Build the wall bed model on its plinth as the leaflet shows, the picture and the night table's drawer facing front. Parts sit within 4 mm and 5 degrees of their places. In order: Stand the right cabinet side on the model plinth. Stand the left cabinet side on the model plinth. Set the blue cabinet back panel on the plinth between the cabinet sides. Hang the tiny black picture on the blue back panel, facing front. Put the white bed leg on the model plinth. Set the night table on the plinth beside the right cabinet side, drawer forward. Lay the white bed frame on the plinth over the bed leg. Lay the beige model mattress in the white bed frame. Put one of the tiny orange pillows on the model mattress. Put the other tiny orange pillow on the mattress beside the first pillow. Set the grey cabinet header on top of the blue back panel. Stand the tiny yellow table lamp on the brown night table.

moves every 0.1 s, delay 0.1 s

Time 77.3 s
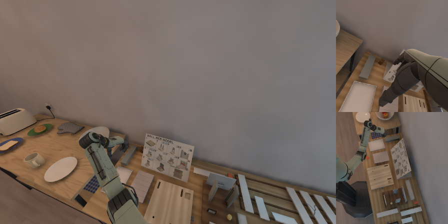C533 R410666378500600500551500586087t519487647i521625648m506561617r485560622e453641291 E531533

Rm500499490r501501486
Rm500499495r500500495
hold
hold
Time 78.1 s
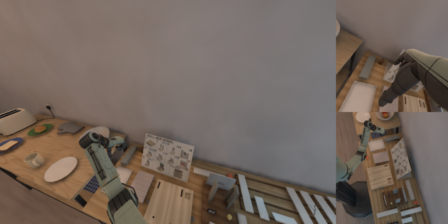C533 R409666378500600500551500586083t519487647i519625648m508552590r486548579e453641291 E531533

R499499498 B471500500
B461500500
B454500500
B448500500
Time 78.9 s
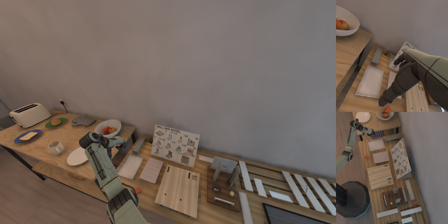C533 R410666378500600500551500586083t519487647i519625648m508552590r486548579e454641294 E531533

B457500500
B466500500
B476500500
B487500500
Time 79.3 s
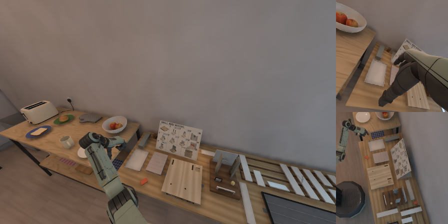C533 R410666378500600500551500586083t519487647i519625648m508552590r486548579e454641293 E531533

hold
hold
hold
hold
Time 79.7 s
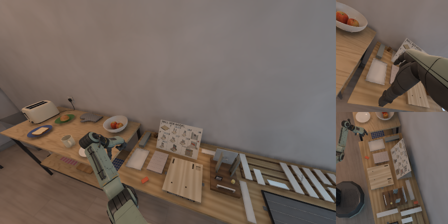C533 R409666378500600500551500586083t519487647i519625648m508552590r486548579e453641291 E531533

hold
hold
hold
hold
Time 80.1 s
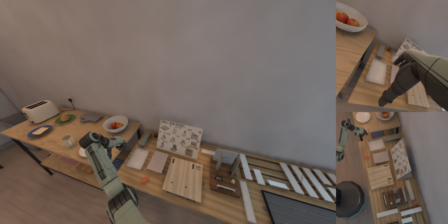C533 R410666378500600500551500586083t519487647i519625648m508552590r486548579e453641292 E531533

hold
hold
hold
hold
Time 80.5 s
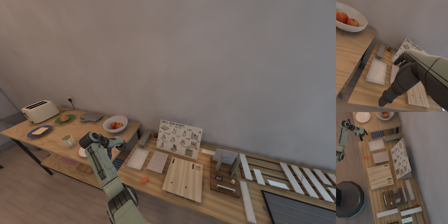C533 R410666378500600500551500586083t519487647i519625648m508552590r486548579e453641291 E531533

hold
hold
hold
hold
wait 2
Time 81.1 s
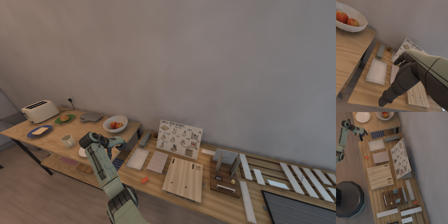C533 R410666378500600500551500586083t519487647i519625648m508552590r486548579e453641291 E531533

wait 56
R516500499t500501500i500496501
R532499499500499500500t500504501i500489502
R544499499t500507501i500487502
R550498498500499500500t500509501i500487501
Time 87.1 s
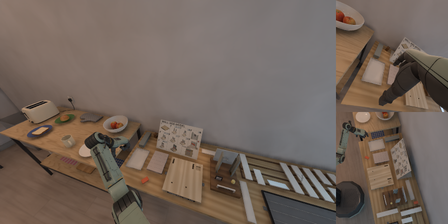C533 R419666377500600500550500586077t520489648i520617650m508552590r486548579e457645290 E531533

R551499497t500511500i500489500
R551499498500499500500t500511500i500489500
R551499499t500511500i500490500
R551499498499499499500t500510500i500495500
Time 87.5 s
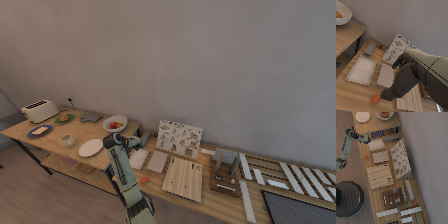C533 R442666377499600501549500587056t520503649i520602650m508552590r486548579e470653288 E531533

R551499498499499499500t500511500i500496500
R551500498500499499500t500509500i501490499m500500499r500500499
R551499498t500499500i500499500m500501500r501500500
R551499498500499500500t500499500i500501500m500500501
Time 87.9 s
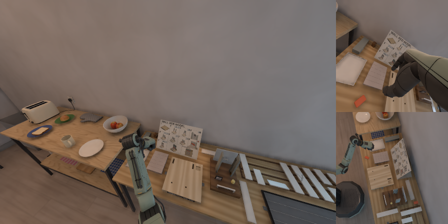C533 R464665376500600500547500588039t520515649i520593650m508552589r486548579e481659285 E531533

R551499498t499501500m500500501r500500501
R552499498500499499500t500503500
R551499499t500502500
R551499498
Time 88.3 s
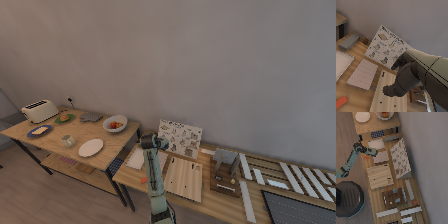C533 R487665375500600500546500589041t519515649i520597650m508553590r486548580e492662282 E531533

R551499498500499500500
R551499498
R552499498
R552500499
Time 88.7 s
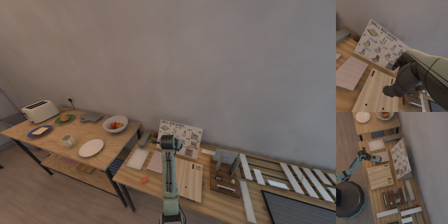C533 R510664374499600500545500589041t520515649i520597650m508553590r486548580e502664281 E531533

R551500499500499499500
R550499499
R551499498
R551500498500500500500
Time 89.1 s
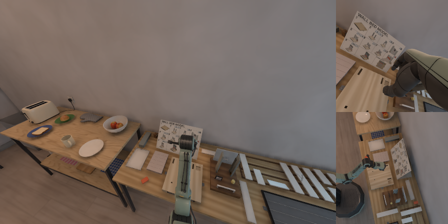C533 R533664374500600500544500590041t520515649i520597650m508553590r486548580e511664281 E531533

R551500499
R551500500
R551500499
R551500499
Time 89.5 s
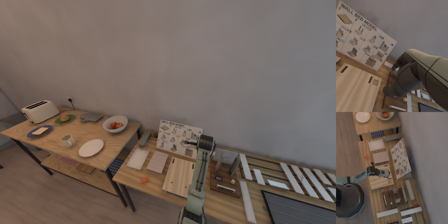C533 R553664374499600500544500590041t520515649i520597650m508553590r486548580e521662282 E531533

R551500499
R551500499500499499500
R551501499
R551502498501499500500
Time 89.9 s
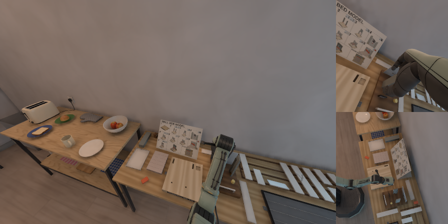C533 R579664373500600500543501590041t520515649i520597650m508553590r486548580e532658284 E531533

R551502498501498500500
R551503499500497499500
R551505499500496499500
R550507499501495499500
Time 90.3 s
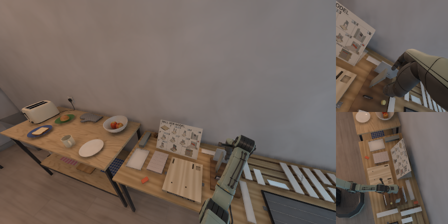C533 R602666373499600500539501592041t520515649i520597650m508553590r486548580e545652286 E531533

R546507499501495499500
R540507499501494499500
R531506499501495499500
R522504500500497499500
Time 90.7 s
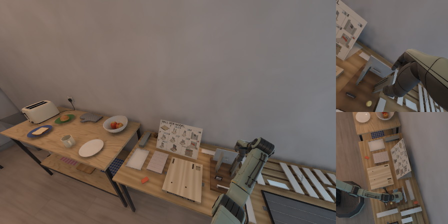C533 R619669372500600500532500595041t520515649i520597650m508553590r486548580e557644287 E531533

R510502501500498500500
R502501500
hold
hold
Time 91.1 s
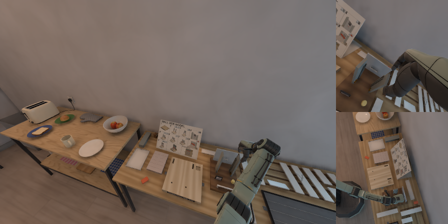C533 R625670372499600500528500596041t520515649i520597650m508553590r486548580e561640288 E531533

R500511500500500499500
R501523501
R501526500
R501521500501501499500
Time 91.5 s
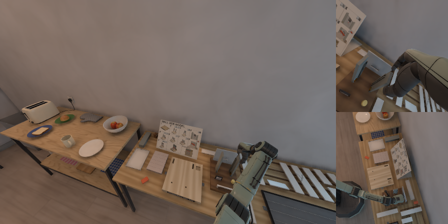C533 R626676372500600500528500596041t520515649i520597650m508553590r486548580e560641287 E531533

R500511500
R499503500500500500500
hold
R500500500t500502500i500498500
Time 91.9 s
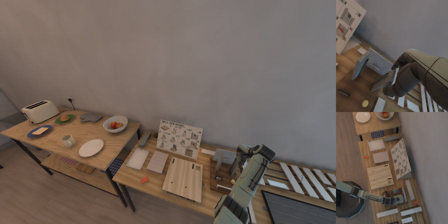C533 R626681372500600500529500596041t520515649i520597650m508553590r486548580e559643286 E531533

Rt500505500i500495500
Rt500508500i500492500
Rt500511500i500490500
Rt500501500i500498500
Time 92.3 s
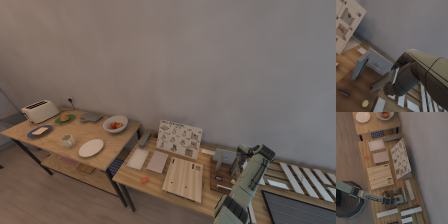C533 R626681372500600500529500596032t520520649i520591650m508553590r486548580e559643286 E531533

Rt500509499i501490499m500500497r500501498
Rt501517496i502482496m500499496r500500496
Rt502526494i503475494
Rm500500496r500500496
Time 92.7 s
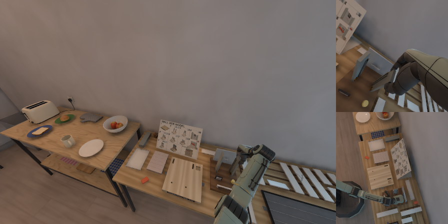C533 R626681372500600500529500596026t520524649i520586650m508552588r486549578e559643286 E531533

Rt502525494i504475493m500500496r500500497
R500498500m500500496r500500497
R500494500m500500496r500501497
R500490500m500500496r500501497
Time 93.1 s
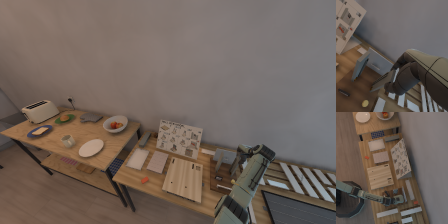C533 R626681372500600500529500596025t520525648i520586650m508552583r486548574e559643286 E531533

R500487500
R500485500m500500497r500501497
R500482500
R500480500m500501498r500501498
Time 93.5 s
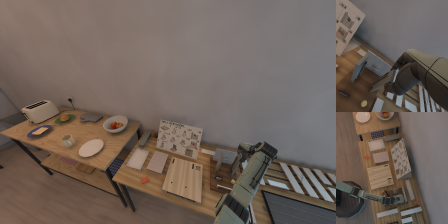C533 R626674372501600500529499596025t520525648i521586650m508552578r486550570e560642287 E531533

R500480500r500501498
R500484499
R500490500m500501499r500501499
hold
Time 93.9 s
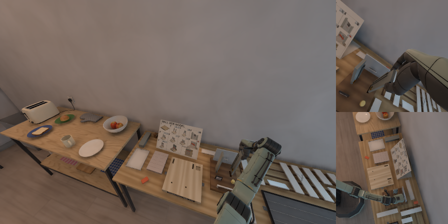C533 R626667372501600500529499596025t520525648i521586650m508553577r486551568e561640288 E531533

hold
hold
R498498499
R495496497
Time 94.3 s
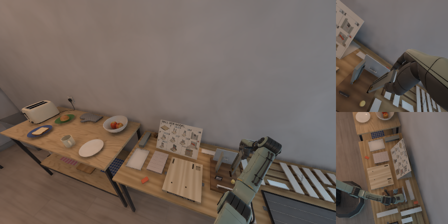C533 R626667372500600500529500596026t520525648i521586650m508554576r486552567e561639288 E531533

R489493495
R484490492
R477486489
R471482487
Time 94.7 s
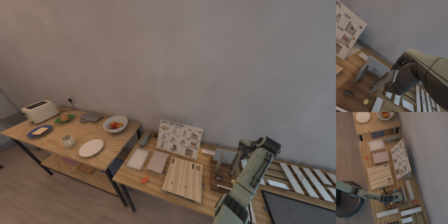C533 R621664370501600501529499596026t520525648i521586650m508554576r486552567e559642287 E531533

R464480487
R459479488
R456482492
R455487498
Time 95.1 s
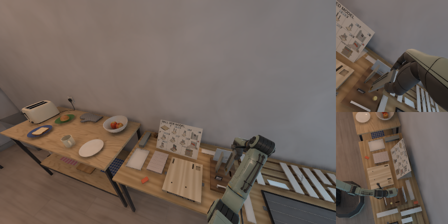C533 R604654364501600501529499596026t520525648i521586650m508554576r486552567e552649284 E531533

R454493506
R454499513
R455505519
R457509524500501500500
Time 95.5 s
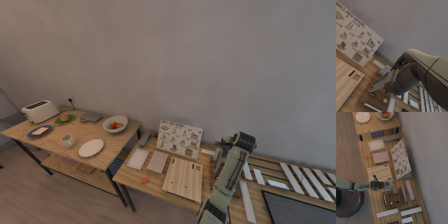C533 R584652367501600501529499596026t520525648i521586650m508554576r486552567e543653286 E531533

R459512527500501500500
R461515527
R464516526
R467517523t503525494
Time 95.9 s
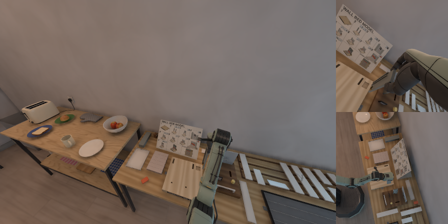C533 R568657377501600500530500595026t520525648i521586650m508554576r486552567e532655289 E531533

R472517519
R478518515
R484517511501501500500
R489515507
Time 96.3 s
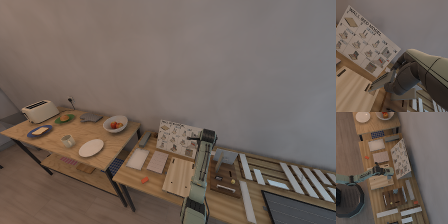C533 R555666387501600500530500595026t520525648i521586650m508554576r486552567e525657290 E531533

R494513503
R498513501
R499508500
hold
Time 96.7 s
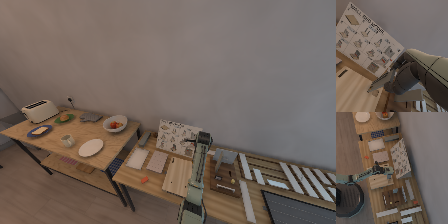C533 R552672388501600500531499595026t520525648i521586650m508554576r486552567e522658288 E531533

hold
hold
hold
R501502499
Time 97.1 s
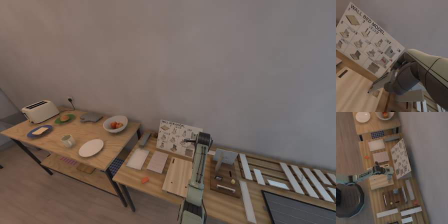C533 R552672388501600501531499595026t520525648i521586650m508554576r486552567e522659288 E531533

R501504499
R500505499
R500504499
R500504499
